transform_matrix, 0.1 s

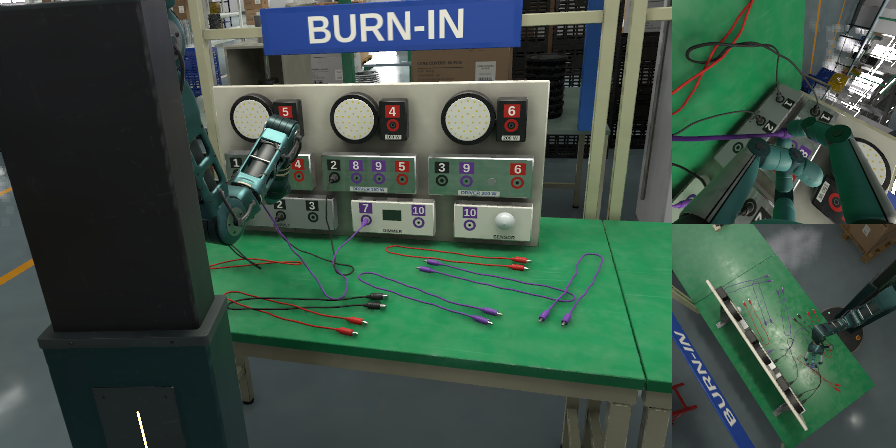R 529 -43 196, 72 46 -53, 53 14 84, 20, tips 0 30 106, 11 7 149, -10 6 148. Base. Camera -819 -360 676, 92 9 -39, 7 -100 -7
matrix: -0.454 0.529 0.717 0.529 0.880 0.137 0.456 -0.043 0.143 0.838 -0.527 0.196; gripper: 0.020; thumb: 0.000 0.030 0.106; index: 0.011 0.007 0.149; middle: -0.010 0.006 0.148
base: 0.000 0.000 0.000

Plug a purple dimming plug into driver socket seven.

matrix: -0.220 0.610 0.761 0.561 0.952 -0.037 0.305 -0.027 0.214 0.792 -0.572 0.201; gripper: 0.017; index: -0.009 -0.005 0.133; middle: 0.009 -0.006 0.133
